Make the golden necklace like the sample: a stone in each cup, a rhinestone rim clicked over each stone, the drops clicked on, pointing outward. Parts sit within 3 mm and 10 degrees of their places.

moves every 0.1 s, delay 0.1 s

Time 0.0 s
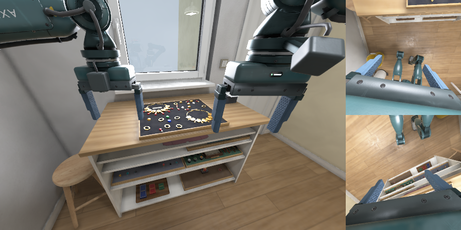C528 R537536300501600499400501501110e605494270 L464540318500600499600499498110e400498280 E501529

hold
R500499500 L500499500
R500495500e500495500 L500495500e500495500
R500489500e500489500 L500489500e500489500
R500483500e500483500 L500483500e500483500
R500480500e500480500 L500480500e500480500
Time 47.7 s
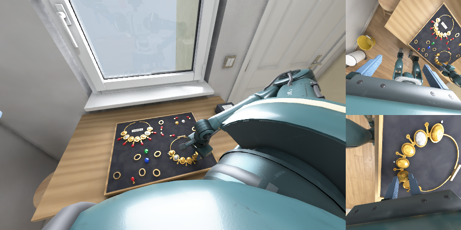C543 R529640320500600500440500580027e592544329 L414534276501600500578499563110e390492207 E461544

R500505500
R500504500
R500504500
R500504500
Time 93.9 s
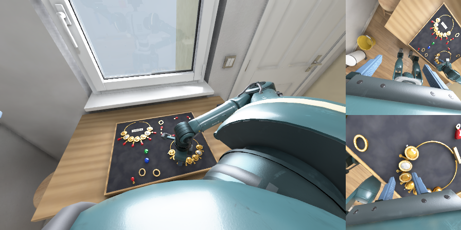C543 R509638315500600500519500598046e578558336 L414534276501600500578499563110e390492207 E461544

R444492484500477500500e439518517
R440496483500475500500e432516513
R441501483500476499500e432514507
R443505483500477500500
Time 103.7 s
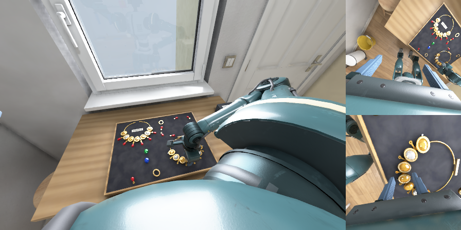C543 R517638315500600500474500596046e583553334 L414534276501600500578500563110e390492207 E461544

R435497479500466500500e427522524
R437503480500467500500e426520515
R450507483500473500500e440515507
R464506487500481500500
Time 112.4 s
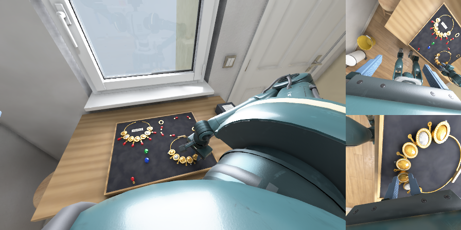C543 R529641320500600500439500579027e593547328 L414534276501600500578499563110e390492207 E461544

R500500501
R500499500500500500519
R500497500
R500495502500501500500
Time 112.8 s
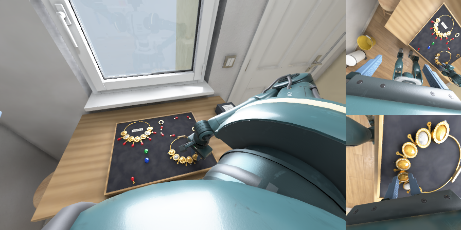C543 R529641320500600500439500579030e593547328 L414534276501600500578499563110e390492207 E461544

R501493509500507501500
R503491519500516501500
R506490536500529500500
R507491551500541500500
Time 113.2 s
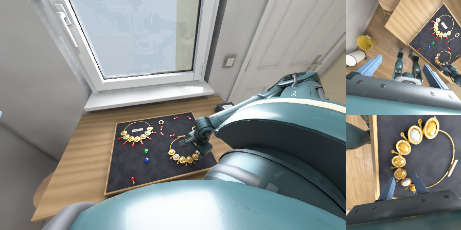C543 R530638324499600500448500585046e595544326 L414534276501600500578499563110e390492207 E461544

R508494558500548500500
R509498559500549500500
R509503558500548500500
R508506554501544500500e488503512
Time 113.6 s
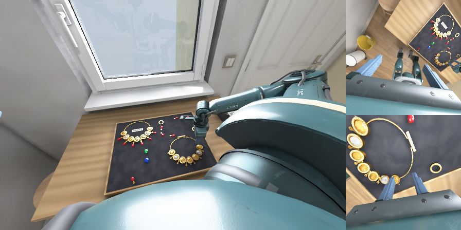C543 R533635346500600500510500599046e595543326 L414534276501600500578499563110e390492207 E461544

R506507543501535500500
R504505532501525500500
R503504516500514500500
R502502507500506500500
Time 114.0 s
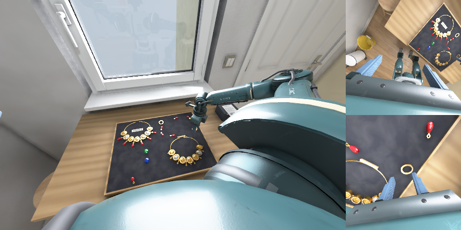C543 R535638365500600500559500581046e590545330 L414534276501600500578499563110e390492207 E461544

hold
hold
hold
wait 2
R496506504
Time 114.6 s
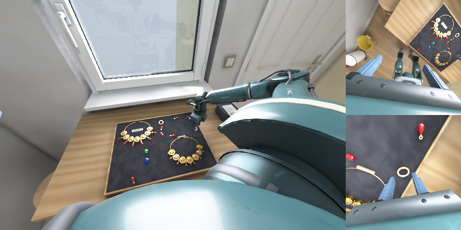C543 R536638367500600500563500577046e590545331 L414534276501600500578499563110e390492207 E461544

R492513507501499500500
R492514507
R496511504
R499507501
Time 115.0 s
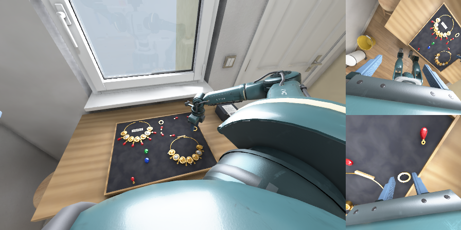C543 R533642369500600500563499578046e586547333 L414534276501600500578499563110e390492207 E461544

R500504500
hold
R500501500
hold
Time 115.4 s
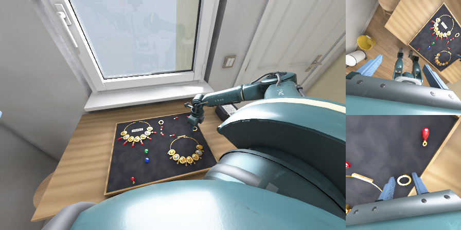C543 R533644369500600501563499578046e585548334 L414534276501600500578499563110e390492207 E461544

R500500500
R500500501500500500484
hold
hold
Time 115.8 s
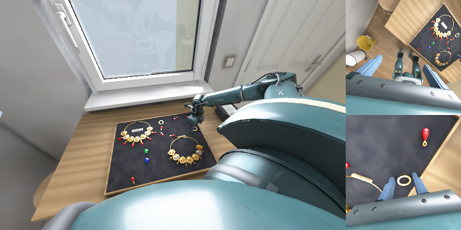C543 R533645369500600501563499578042e585548334 L414534276501600500578499563110e390492207 E461544

hold
hold
hold
R500493499
R500486498500501500500
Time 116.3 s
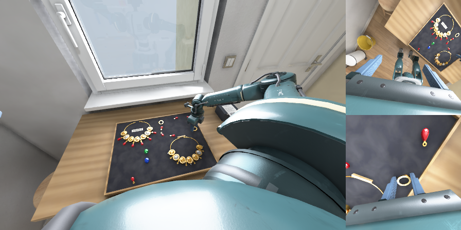C543 R533645369500600500563499578036e585548334 L414534276501600500578499563110e390492207 E461544

R501484492500507500500
R501486483499516500500
R502488469500531501500
R501490456500543501500
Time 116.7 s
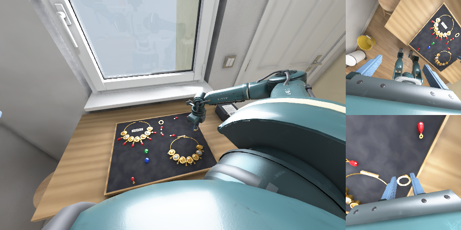C543 R533638364500600500574500567036e589546331 L414534276501600500578499563110e390492207 E461544

R502494449500550500500
R502498448499551500500
R503503449499551501500
R503507452500548501500
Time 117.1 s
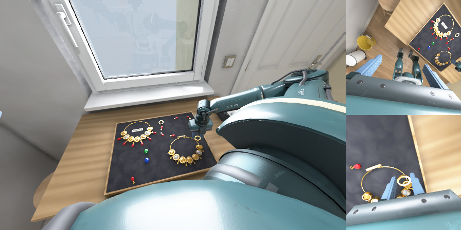C543 R534636343500600500600500503036e596542325 L414534276501600500578499563110e390492207 E461544

R502507461500539500500
R501506473499528500500
R500503486499516500500
R500502494
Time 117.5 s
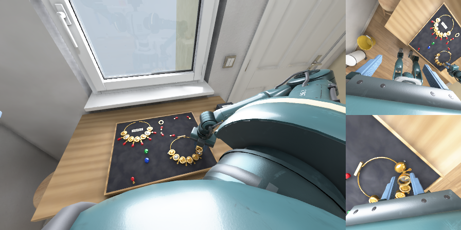C543 R535639329500600500589500454036e598542323 L414534276501600500578499563110e390492207 E461544

hold
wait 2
R500500500500501500500
hold
hold
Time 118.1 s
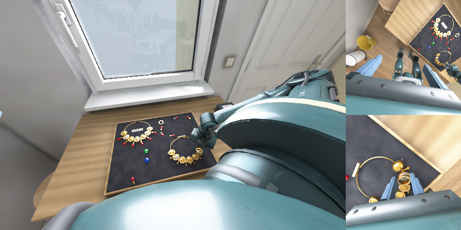C543 R535639328500600500588500452036e598542323 L414534276501600500578499563110e390492207 E461544

hold
R500503500
R501506500
R501507500
R501506500
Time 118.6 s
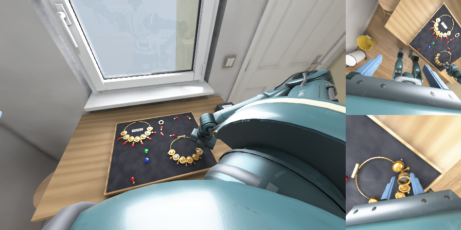C543 R535640328500600500587499451036e597542324 L414534276501600500578499563110e390492207 E461544

R500504500
R500503500
hold
hold
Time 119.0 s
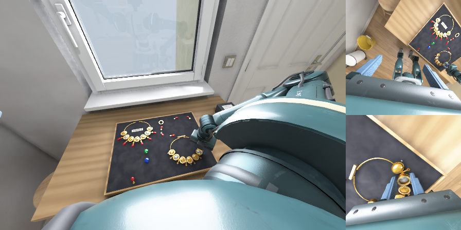C543 R535642328500600500587500451036e597543324 L414534276501600500578499563110e390492207 E461544

hold
R500500500500500500510
R500500500500500500506
hold
hold
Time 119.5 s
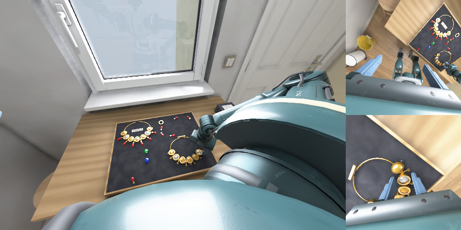C543 R535642328500600500587499451046e597543324 L414534276501600500578499563110e390492207 E461544

R499498499
R498496496
R497496495
hold
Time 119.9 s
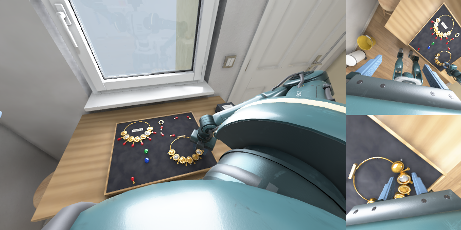C543 R535641327500600500587499451042e597543324 L414534276501600500578499563110e390492207 E461544

hold
hold
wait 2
R500500500500500500485
hold
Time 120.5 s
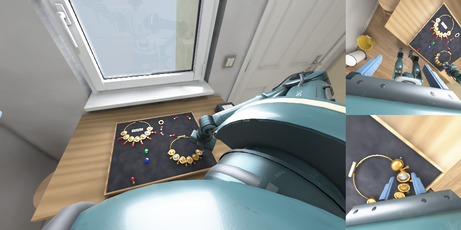C543 R535641327500600500587499451042e597543324 L414534276501600500578499563110e390492207 E461544

hold
hold
hold
R500502500
R500505500
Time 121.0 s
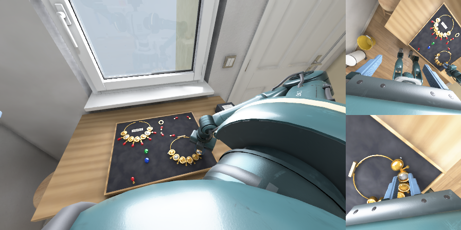C543 R535641327500600500587499451027e597543324 L414534276501600500578499563110e390492207 E461544

R500510500
R500511500
R501515500
R500515500
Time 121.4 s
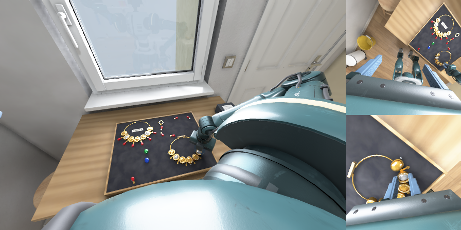C543 R535642327500600500587500451027e596544326 L414534277501600500578499563110e390492207 E461544

R501516500
R501511500
R501502500
R500497500
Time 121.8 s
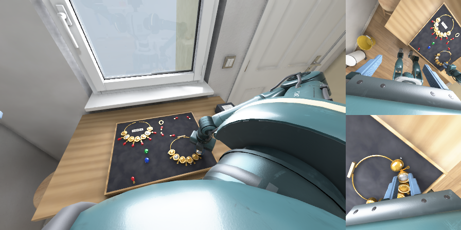C543 R535642327500600500587500451027e596544326 L414535277501600500578499563110e390492207 E461544

R500496500
hold
hold
hold
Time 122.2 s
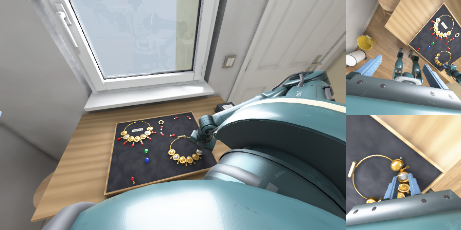C543 R535641327500600500587499451027e597543325 L414534276501600500578499563110e390492207 E461544

R500497500500500500519
R499494501500499500500
R493493507500493500500
R486493515500484500500
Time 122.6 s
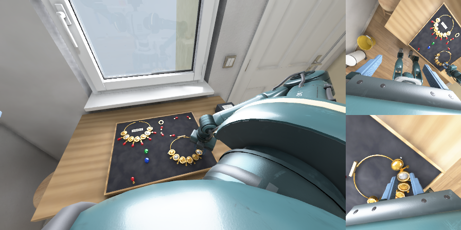C543 R535640327500600500588499452039e597543324 L414534276501600500578499563110e390492207 E461544

R474493527500470500500
R463492538500459500500e472509524
R457493544500452500500
R456494547500450500500
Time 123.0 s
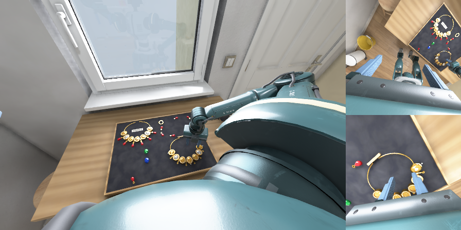C543 R524637337500600499599500489046e590546330 L414534276501600500578499563110e390492207 E461544

R457497545500450500500
R456498546501450500500
R456501545501449500500
R456503545500449500500
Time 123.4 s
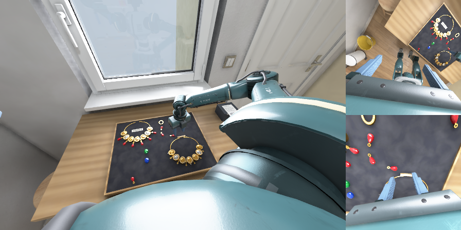C543 R506635357500600500582500557046e573550340 L414534276501600500578500563110e390492207 E461544

R458506545500451500500
R461507542501454500500
R468506534501463500500
R477504524501474500500
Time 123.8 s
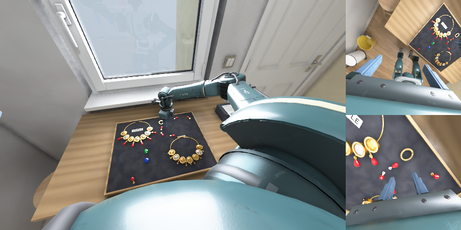C543 R488637375500600499526501597046e552554346 L414534276501600500578500563110e390492207 E461544

R489503514501485500500
R496502505
R500501501501498500500
hold
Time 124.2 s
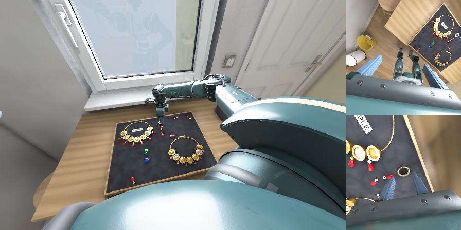C543 R482638382500600500500500600046e542556346 L414534276501600500578499563110e390492207 E461544

R500500501500500500500
R500500501
hold
hold
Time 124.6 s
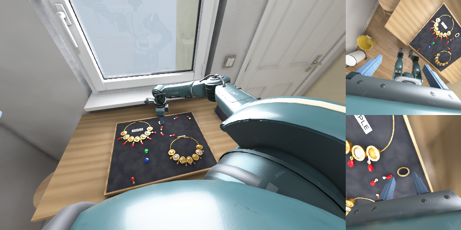C543 R482638382500600500500500600046e542556346 L414534276501600500578499563110e390492207 E461544

R497507501500500500496
R494513502
R494515502
R496511501500501500500
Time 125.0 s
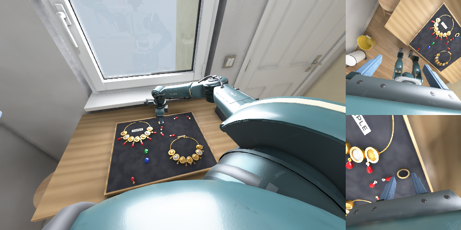C543 R480641382500600500500500600042e540558346 L414534276501600500578499563110e390492207 E461544

R498507501
R499504500
hold
R501501500
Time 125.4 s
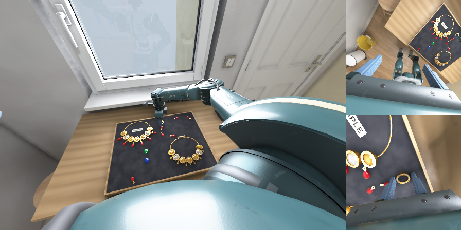C543 R479644383500600500501500600042e538560345 L414534276501600500578499563110e390492207 E461544

hold
hold
R500500500500500500488
hold
